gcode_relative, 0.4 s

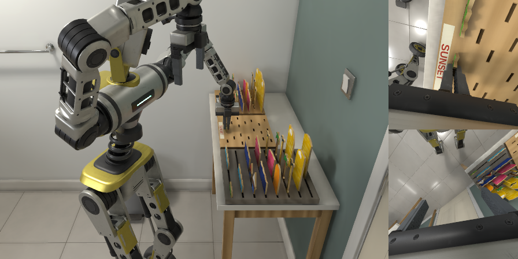R 279 1 558, 0 0 -100, 0 100 0, 110. L 166 551 47, 0 0 -100, 88 47 0, 5. Base. Camera 711 -759 927, -41 74 -54, 88 48 -1

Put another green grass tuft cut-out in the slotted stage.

T2 G91 G1 X0.1 Y0.0 Z-4.8 A0.0 B0.0 C0.0 S19.5
